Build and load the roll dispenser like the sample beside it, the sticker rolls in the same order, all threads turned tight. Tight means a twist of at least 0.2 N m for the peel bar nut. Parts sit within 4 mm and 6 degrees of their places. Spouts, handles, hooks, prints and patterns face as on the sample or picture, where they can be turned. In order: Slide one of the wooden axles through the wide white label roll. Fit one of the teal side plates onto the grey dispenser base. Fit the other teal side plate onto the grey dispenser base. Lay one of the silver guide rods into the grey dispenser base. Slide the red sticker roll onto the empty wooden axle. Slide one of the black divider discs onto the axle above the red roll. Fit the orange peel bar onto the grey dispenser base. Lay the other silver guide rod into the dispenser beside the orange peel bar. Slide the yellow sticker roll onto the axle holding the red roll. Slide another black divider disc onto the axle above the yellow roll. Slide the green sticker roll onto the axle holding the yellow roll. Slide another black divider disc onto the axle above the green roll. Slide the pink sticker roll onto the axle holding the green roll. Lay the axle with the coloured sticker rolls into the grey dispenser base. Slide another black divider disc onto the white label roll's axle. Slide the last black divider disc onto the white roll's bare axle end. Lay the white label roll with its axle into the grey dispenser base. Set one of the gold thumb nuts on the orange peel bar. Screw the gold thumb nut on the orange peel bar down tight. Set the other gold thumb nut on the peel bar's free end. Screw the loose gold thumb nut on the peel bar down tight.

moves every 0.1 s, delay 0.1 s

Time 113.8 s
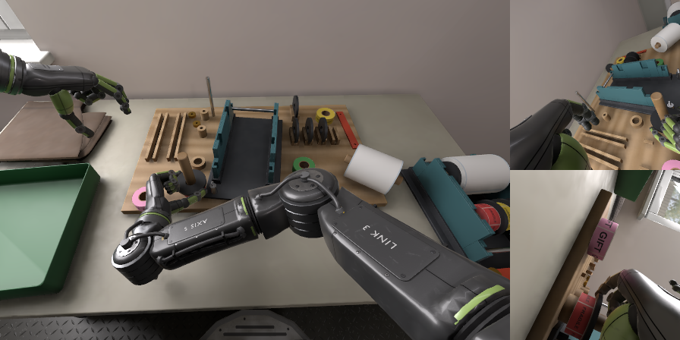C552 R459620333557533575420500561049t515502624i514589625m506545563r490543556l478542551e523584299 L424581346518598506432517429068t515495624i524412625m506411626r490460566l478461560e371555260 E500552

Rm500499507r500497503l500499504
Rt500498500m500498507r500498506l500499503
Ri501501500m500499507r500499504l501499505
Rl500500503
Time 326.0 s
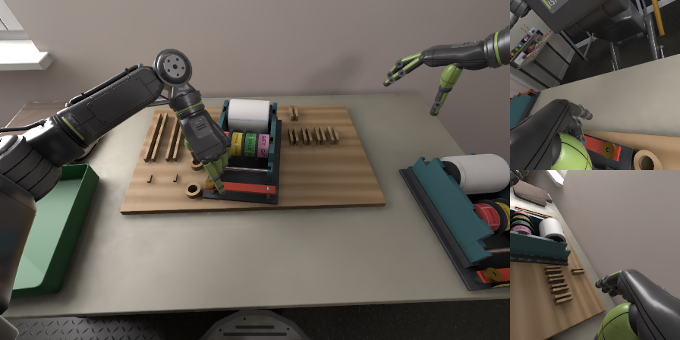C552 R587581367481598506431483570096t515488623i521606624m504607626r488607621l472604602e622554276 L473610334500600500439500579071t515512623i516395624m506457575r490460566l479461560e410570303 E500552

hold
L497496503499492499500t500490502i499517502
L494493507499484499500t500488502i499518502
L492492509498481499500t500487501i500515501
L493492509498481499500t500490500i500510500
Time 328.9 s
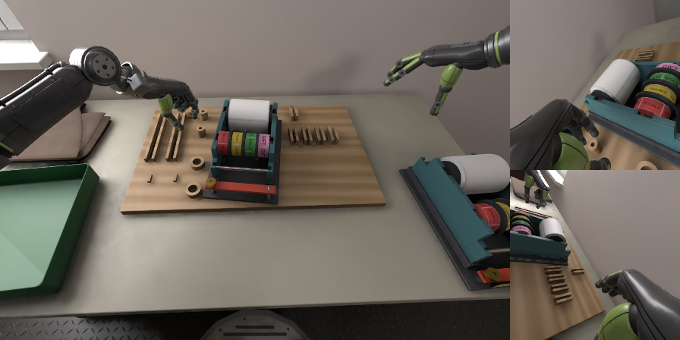C552 R587581367481598506431483570096t515488623i521606624m504607626r488607621l472604602e623554276 L455603373521598496443509418018t515477625i516430625m506457575r490460566l478461560e392567291 E500552

L493510524499482499500
L492510524499482499500
L493510524499482499500
L493510524498481499500e513497511
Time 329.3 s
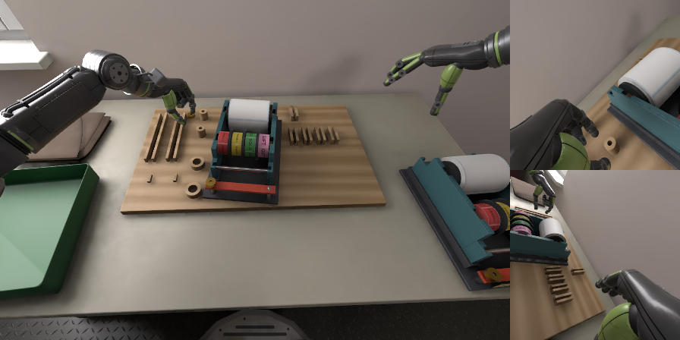C552 R587581367481598506431483570096t515488623i521606624m504607626r488607621l472604602e623554276 L452607383523597499464507407018t515477625i516430625m506457575r490460566l478461560e395568294 E500552

L493510524498481499500
L493509524499482499500
L493510523499482499500
L493510523498481500500
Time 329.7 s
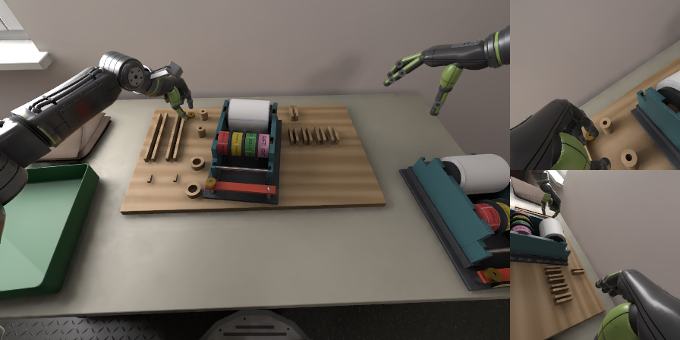C552 R587581367481598506431483570096t515488623i521606624m504607626r488607621l472604602e622554276 L449612394525597502491505400018t515477625i516430625m506457575r490460566l478461560e402567298 E500552

L493510524498481500500
L494510524498482499500
L494509523499483499500
L494508519499485499500
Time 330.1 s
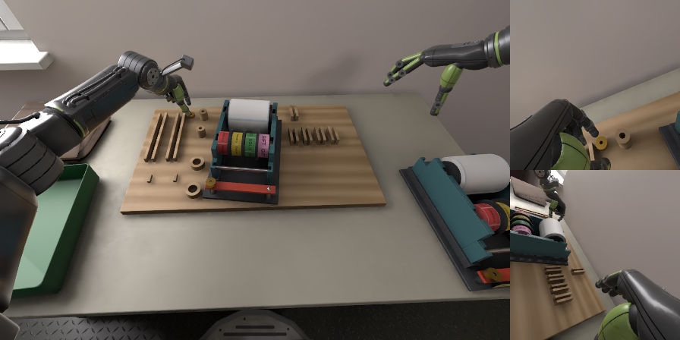C552 R587581367481598506431483570096t515488623i521606624m504607626r488607621l472604602e622554276 L446617406525597506522501402018t515477625i516430625m506457575r490460566l478461560e415568306 E500552

L496504510500491500500
hold
L499499499
L499499499500500500500
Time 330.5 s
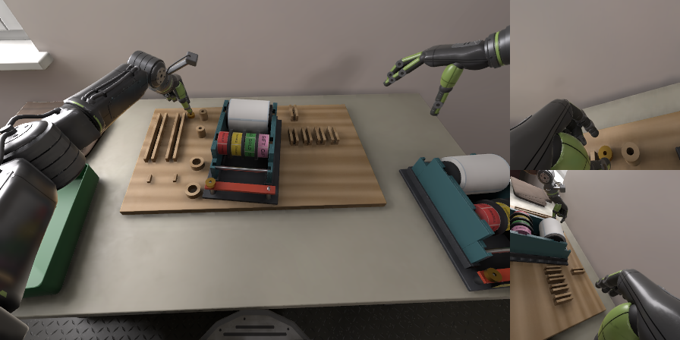C552 R587581367481598506431483570096t515488623i521606624m504607626r488607621l472604602e622554276 L445619409524597508530501405018t515477625i516430625m506457575r490460566l478461560e420567307 E500552

hold
hold
L500505498
L500512497
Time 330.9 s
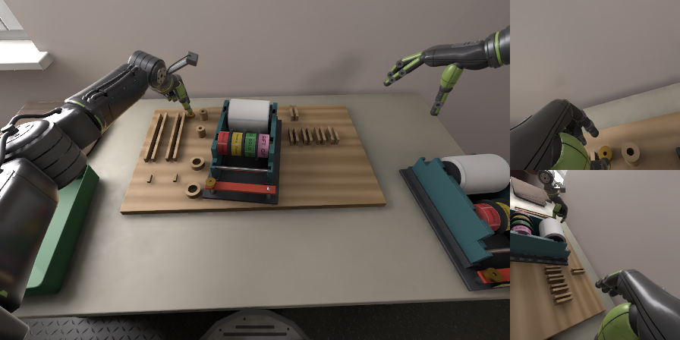C552 R587581367481598506431483570096t515488623i521606624m504607626r488607621l472604602e622554276 L445620409524597508530500405018t515477625i516430625m506457575r490460566l478461560e420568307 E500552

L499515497
L499514499
L499512499
L500510498
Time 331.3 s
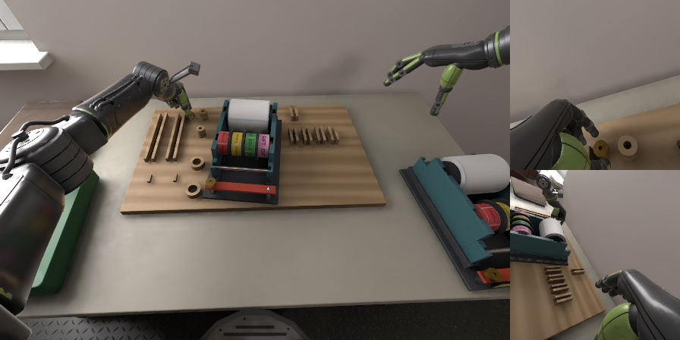C552 R587581367481598506431483570096t515488623i521606624m504607626r488607621l472604602e622554276 L446626409524597508530500405018t515477625i516430625m506457575r490460566l478461560e422571307 E500552

hold
hold
L499500499i499500501
hold
hold
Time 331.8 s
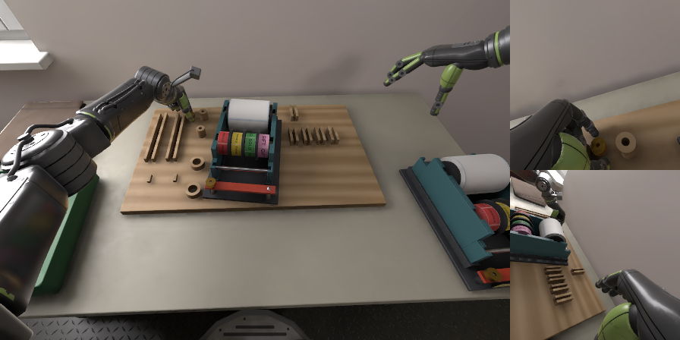C552 R587581367481598506431483570096t515488623i521606624m504607626r488607621l472604602e622554276 L446628409524597508530500405019t515477625i515430625m506457575r490460566l478461560e422571307 E500552

Lt500493500i500506500
Lt500494500
Lt500493500i500507500
Lt500493499i501507499
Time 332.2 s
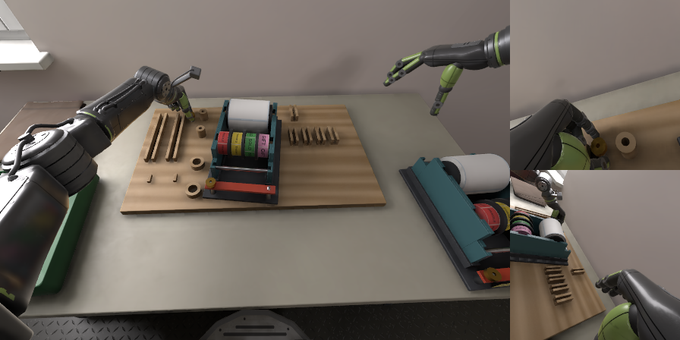C552 R587581367481598506431483570096t515488623i521606624m504607626r488607621l472604602e622554276 L446628409524597508530500405014t515474625i515434626m506457574r490460566l478461560e422571307 E500552

Lt500493499i501507499
Lt500496499i500502499
Lt500492498i500505499m500500499r500500499l501500499
Lt501487496i501510497m500500497r500500497l501500497
